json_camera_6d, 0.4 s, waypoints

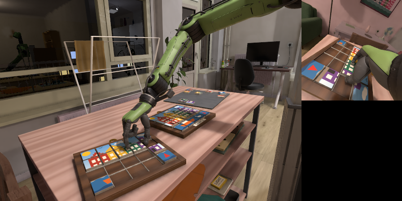R -47 143 571, 5 100 3, -84 6 -54, 34, tips 15 13 125, 15 80 125, 6 43 74, -10 40 66. Base. Camera 335, -5 -96 -29
{"arm": {"position": [-0.047, 0.143, 0.571], "rotation": [0.540, -0.001, -0.842, -0.840, 0.065, -0.539], "gripper": 0.034, "thumb": [0.015, 0.013, 0.125], "index": [0.015, 0.080, 0.125], "middle": [0.006, 0.043, 0.074], "ring": [-0.010, 0.040, 0.066]}, "base": [0.000, 0.000, 0.000]}

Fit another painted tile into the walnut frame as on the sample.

{"arm": {"position": [-0.051, 0.062, 0.546], "rotation": [0.541, 0.003, -0.841, -0.839, 0.064, -0.540], "gripper": 0.035, "thumb": [0.015, 0.013, 0.125], "index": [0.015, 0.080, 0.125], "middle": [0.006, 0.043, 0.074], "ring": [-0.010, 0.040, 0.066]}, "base": [0.000, 0.000, 0.000]}
